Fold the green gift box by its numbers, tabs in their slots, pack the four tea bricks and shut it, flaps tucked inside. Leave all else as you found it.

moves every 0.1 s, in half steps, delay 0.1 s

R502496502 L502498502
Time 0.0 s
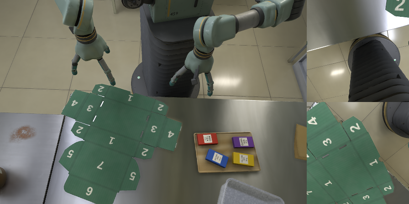C564 R453651358500600500597500523142t500418647i571541647m429541647e422574419 L540664357500600500403500477142t500582647i571459647m429459647e602605390

R502492502 L502494502
R502482502e501486494 L502482504e496486498
R502464504e501468494 L502464504e498468498
R502446504e503450494 L502446504e498452500
R502434504e504442497 L502434502e496442502
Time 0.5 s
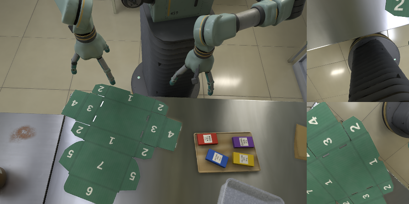C564 R453649358500600500597500523142t500418647i571541647m429541647e422572419 L540662357500600500403500477142t500582647i571459647m429459647e602602390

R502434502e504444497 L502434502e496442502
R502438502e503446494 L502438502e496446500
R502442502e503448494 L502444502e496448498
R502446502e501448492 L502448502e498452498
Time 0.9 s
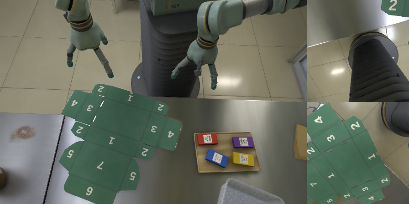C564 R453638358500600500597500523142t500418647i571541647m429541647e423562420 L540651357500600500403500477142t500582647i571459647m429459647e602592390

R502446502e501448494 L502446502e498450498
R502446504e501448492 L502446504e498450498
R502448504e501448492 L502448504e498452498
R502458504e497454490 L502460504e498460496
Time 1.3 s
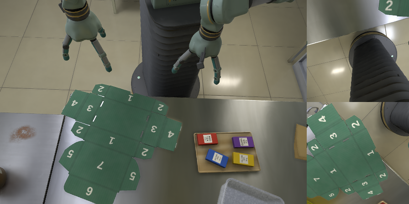C564 R453629358500600500597500523142t500418647i571541647m429541647e423553420 L540642357500600500403500477142t500582647i571459647m429459647e602584390

L502476502
hold
hold
hold
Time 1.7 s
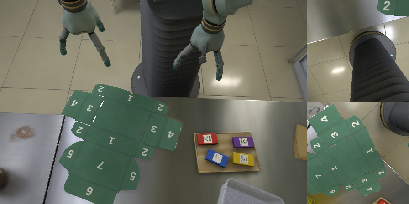C564 R453624358500600500597500523142t500418647i571541647m429541647e422547419 L540637357500600500403500477142t500582647i571459647m429459647e602578389

hold
hold
hold
B500497497
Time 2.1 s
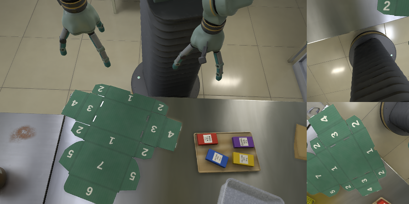C564 R453624358500600500597500523142t500418647i571541647m429541647e422548419 L540637357500600500403500477142t500582647i571459647m429459647e602578390

B499488489
B499475478
B498463467
B497454459
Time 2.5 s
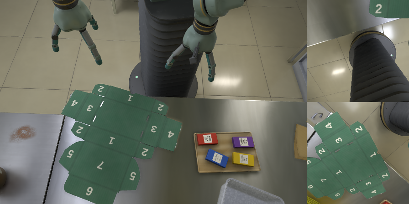C564 R445623360499600500598501519142t500418647i571541647m429541647e416548422 L531637355499600500402499481142t500582647i571459647m429459647e595578387

B496448453
B496446451
B496448453
B496454459
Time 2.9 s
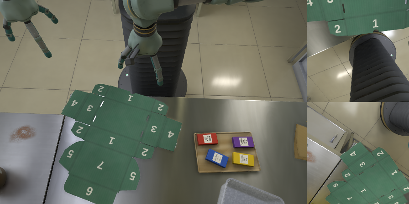C564 R411625368501600500600499507142t500418647i571541647m429541647e390548434 L496637353500600500400500493142t500582647i571459647m429459647e563578376

B497464467
B498475477
B500488488
hold
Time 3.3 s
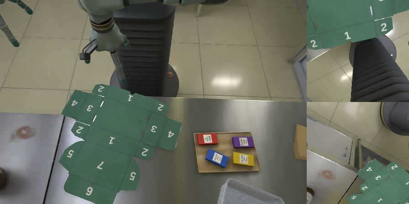C564 R384624380501600500600499497142t500418647i571541647m429541647e372547446 L467637355501600500400501503142t500582647i571459647m429459647e539578371

hold
hold
hold
hold
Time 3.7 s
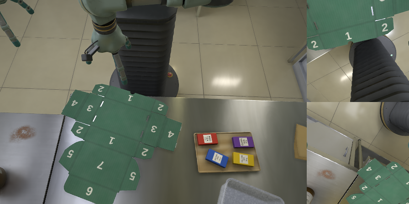C564 R386624379500600500600500497142t500418647i571541647m429541647e371547446 L470637354500600500400500503142t500582647i571459647m429459647e538578370

hold
hold
hold
hold
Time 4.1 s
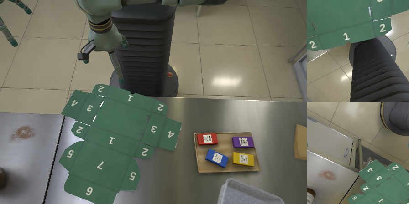C564 R384624379501600500600499497142t500418647i571541647m429541647e371548447 L467637355500600500400500503142t500582647i571459647m429459647e537578370

hold
hold
hold
hold
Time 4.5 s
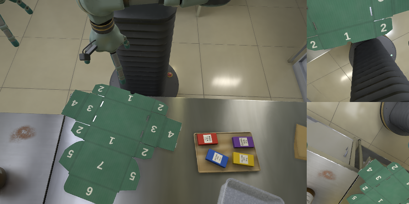C564 R385624379500600500600500497142t500418647i571541647m429541647e371548446 L468637355500600500400500503142t500582647i571459647m429459647e537578370

R500496504498502500500
R493496505496508498500
R483496508495516493500
R471498511493524489500
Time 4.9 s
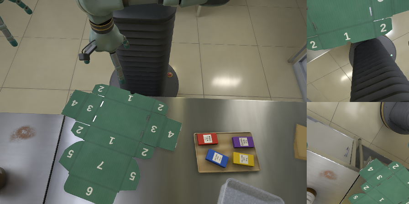C564 R384624379501600499600499494142t500418647i571541647m429541647e370548447 L468637355500600500400500503142t500582647i571459647m429459647e537578370

R458502513492532485500
R452506514490540481500e453548541
R446512516489546476500e446562548
R446520516489550471500e440576549
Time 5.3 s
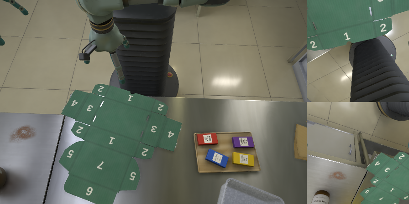C564 R377625381510599493596489476142t500418647i571541647m429541647e365553453 L468637355500600500400500503142t500582647i571459647m429459647e537578370

R446530516490554467500e440586549
R450542510493556461500e438600543
R459554505495556457500e439612535
R472566495500554454500e443624523
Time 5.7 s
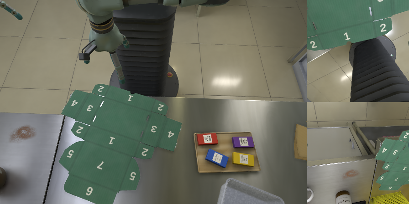C564 R368631382526595482580468449142t500418647i571541647m429541647e355567463 L468637355500600500400500503142t500582647i571459647m429459647e537578370

R488574484504550452500e447634506
R505580472508546449500e453642486
R525582459512542449500e462644467
R547580445516536450500e472636450
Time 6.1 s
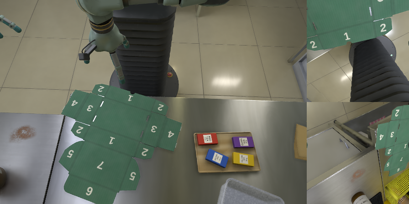C564 R366643379546585473549450428142t500418647i571541647m429541647e346588466 L468637355500600500400500503142t500582647i571459647m429459647e537578370

R566574433518528452500e480630429 L504498502
R584566425522522454500e492624412
R596556421523516460500e502608400 Le494502499
R607544418524510467500e511588389
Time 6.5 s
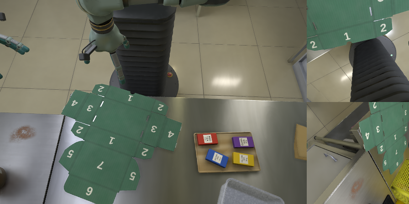C564 R378656367564572473522449417142t500418647i571541647m429541647e342610456 L468637355500600500400500503142t500582647i571459647m429459647e537578370

R615528417525506473500e523570380
R623516418525502479500e529550375
R619506428524500485500e535532379
R613500435521498490500e538518388
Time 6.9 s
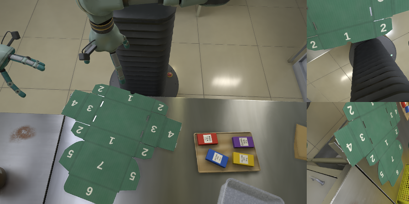C564 R397661354574565481512460409142t500418647i571541647m429541647e345623438 L468637355500600500400500503142t500582647i571459647m429459647e537578370

R603494444521498494500e541510394
R592490453518498498500e539498408
R583488462516498502500e538490418
R570486470512498503500e534490432
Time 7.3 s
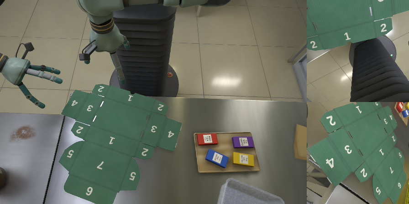C564 R414661344576564490512471405142t500418647i571541647m429541647e351625420 L468637355500600500400500503142t500582647i571459647m429459647e537578370

R557486477508498503500e531490441
R542488485506498503500e523490458
R527492491504498502500
R515494496
